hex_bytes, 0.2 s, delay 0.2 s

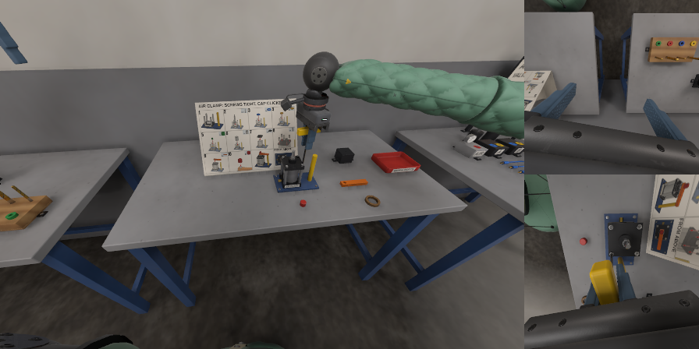R 149 299 509, 0 100 0, -34 0 94, 17. L -599 54 466, 0 100 0, -99 0 10, 110. Base. Camera 502, 0 65 76, 100 0 0

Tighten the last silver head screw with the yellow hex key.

8008088048038002D1FE1800800800800800800000800800800
